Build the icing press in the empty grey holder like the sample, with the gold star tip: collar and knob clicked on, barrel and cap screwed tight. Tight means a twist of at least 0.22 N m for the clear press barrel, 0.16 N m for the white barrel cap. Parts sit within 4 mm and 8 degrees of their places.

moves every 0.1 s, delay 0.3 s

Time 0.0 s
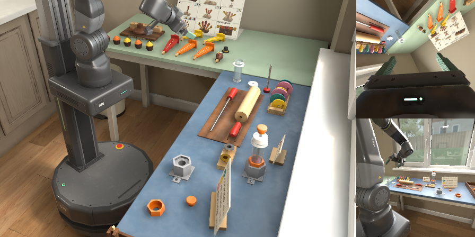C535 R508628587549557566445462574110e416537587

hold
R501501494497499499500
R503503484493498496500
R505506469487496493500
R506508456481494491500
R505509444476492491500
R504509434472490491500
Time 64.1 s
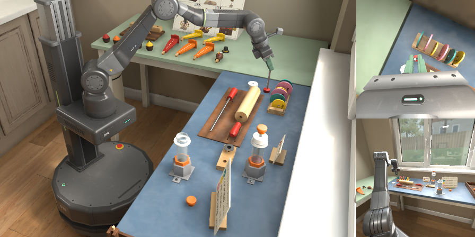C535 R605681599546588506513500401007e487609600

hold
R498487499
R498471497500501500500
R497454491500502499500
R496446482500503499500
R493445470500504500500
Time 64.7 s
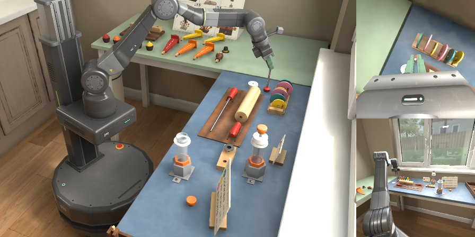C535 R605678599546589506512500401007e487609600

R491449459500506500500
R488456451500507500500
R485463446500508500500
R481469442500509500500
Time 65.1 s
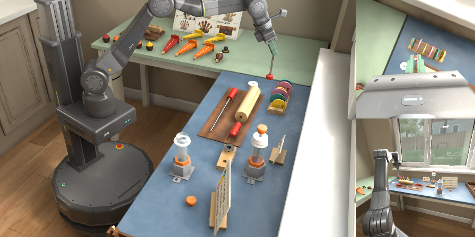C535 R603656590547588504507500400007e484605597

R479475441500510500500
R476479440500510500500
R474483440499510500500
R471485440499510500500
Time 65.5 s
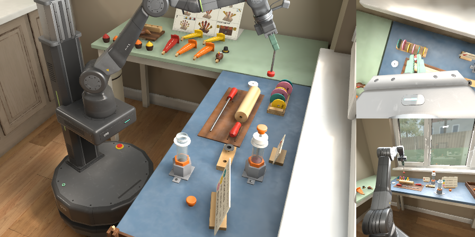C535 R597641566547588498495501400007e480602588

R468488441500510500500
R465490442500511500500
R463492443500511500500
R461493445500511500500
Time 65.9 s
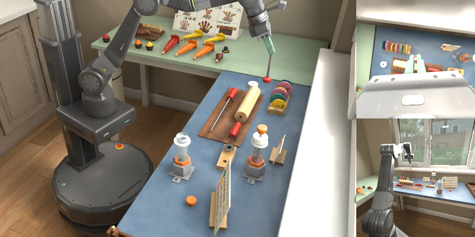C535 R586635541546588491481500402007e474597579

R459495446500511500500
R457496449499511500500
R456496451499511500500
R454497454500511501500
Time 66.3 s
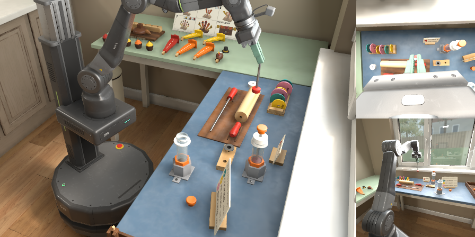C535 R570632517544588485465501406007e465593572

R453497456500510501500
R453498460500510500500
R453499463500510500500
R452500466500510500500
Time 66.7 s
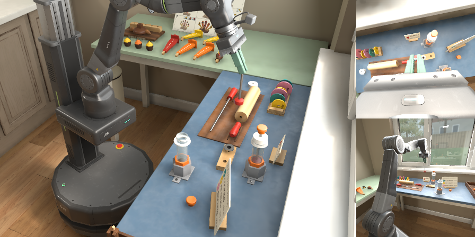C535 R551631496541589478451501413007e456589567

R452501468500510500500
R452502471499510500500
R454504473499510501500
R456508477500509501500
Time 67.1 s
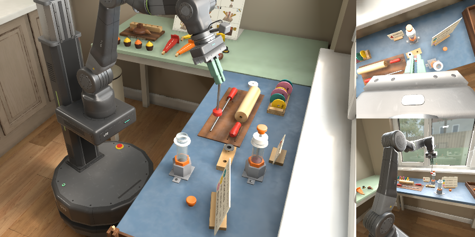C535 R531631481538588472439501421007e446586564

R459512480500508500500
R469515487500506500500
R481515493500504500500
R492511498
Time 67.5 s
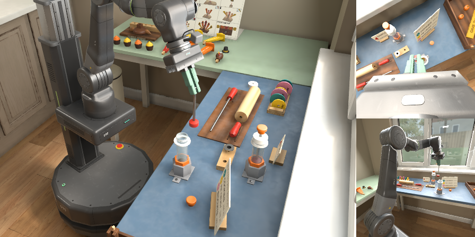C535 R512634470533589467429501430007e439583564

hold
hold
hold
hold
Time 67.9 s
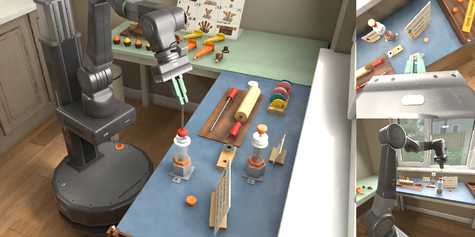C535 R505640467532588466425501434007e435582564

R500499501
R501499502
hold
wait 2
R498500502
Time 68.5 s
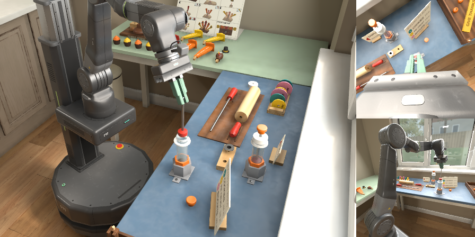C535 R505640467531589466425501434007e435582564

R498501503
R498501502
R499502501
R499505501
R500507501
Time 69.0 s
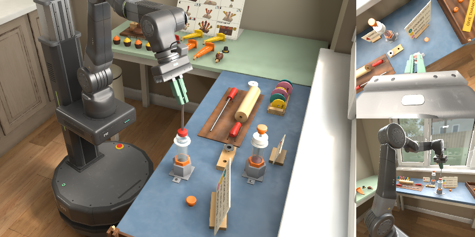C535 R505640468532588466425501434007e435582564

R500504501
hold
hold
R499511501
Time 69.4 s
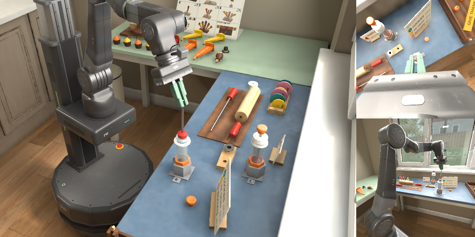C535 R505642467531589466425501434007e435582564

R499523501
R499530501
R499531501
R499533501
R500532501
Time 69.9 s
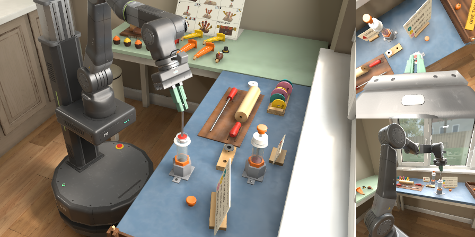C535 R505648467531589466425501434007e436583564

R499525501
R499519501
R499513501
R500510501500500501519
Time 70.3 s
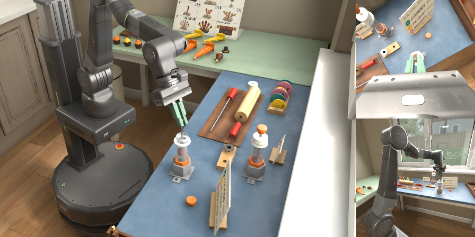C535 R505662467531588466425501434007e438584562

hold
R499501501
hold
hold
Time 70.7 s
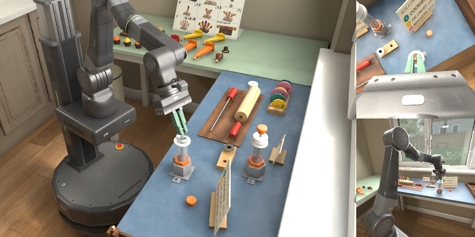C535 R505668467531589466425500434007e439584560

hold
hold
hold
R500486501
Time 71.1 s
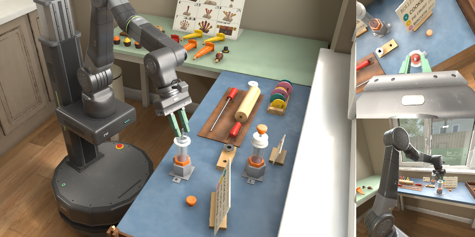C535 R505669467531589466425500434026e439585560

R503473503500499500540
R518467512499492502540
R535472522499485505540
R547484531500480507540
R552495537500477507521
R552503541499476507500
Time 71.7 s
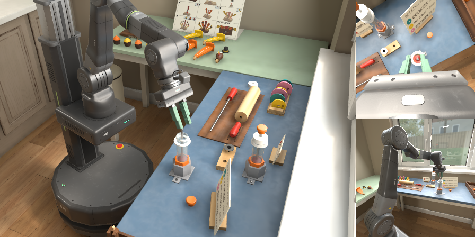C535 R508660469531589467428499430026e439584562

R550507544499476507500
R548510546499476507500
R546511547499476506500
R543512548499477506500
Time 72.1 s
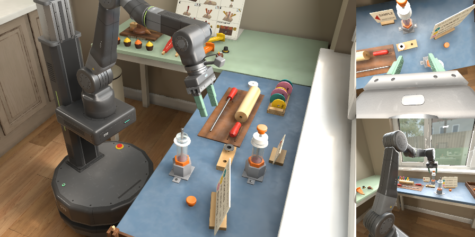C535 R529657484531592476454492411068e448587563

R541513550499477506500
R539514552499477505500
R536515553499477505500
R533515554499477505500
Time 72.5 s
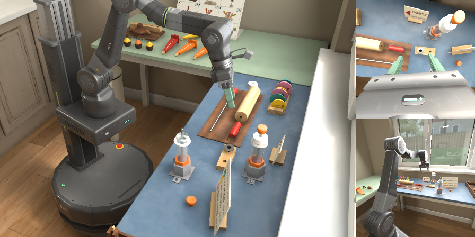C535 R549662503528595485488488401068e459591566

R532515555499477505500
R528515555499478505500
R526515555499479505500
R523514555499479504500
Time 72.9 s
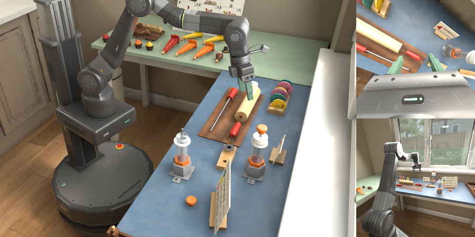C535 R566668526524597492523486404068e470596572

R520515555499479504500
R518514555499480504500
R516515554499480504500
R513515553499480504500
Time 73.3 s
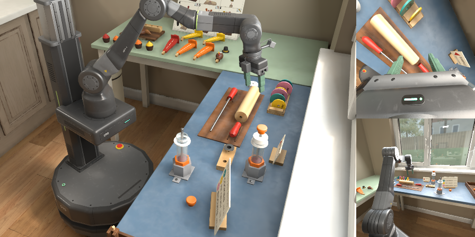C535 R578675549518598497554487417068e480602580

R510515552500481504500
R509515551500482504500
R507516549499482504500
R506517548499482503500
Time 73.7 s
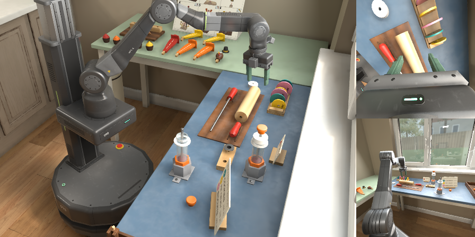C535 R585682572512599499577490437068e488609589

R504517546500483503500
R502519544500484503500
R501521539499485503500
R500520528499488503500
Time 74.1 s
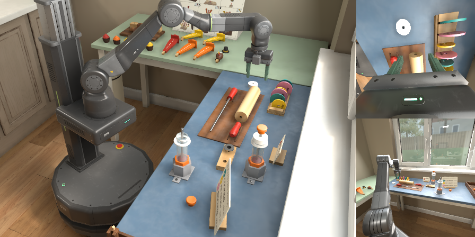C535 R589689594506600500591495460068e494616599

R499518517500491502500
R498511507
hold
R499499500500500500500
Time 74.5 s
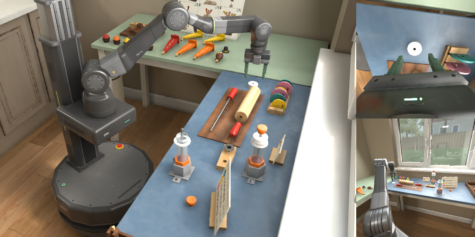C535 R590698610501600500598499480068e498624608

hold
hold
hold
hold
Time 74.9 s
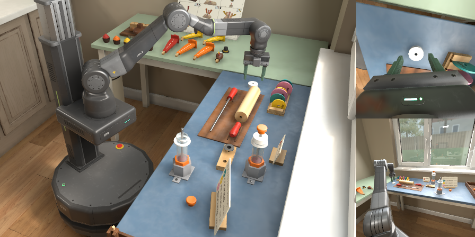C535 R590701612500600500599500484068e499625609

R498498499
R498498498
hold
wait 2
R499507500
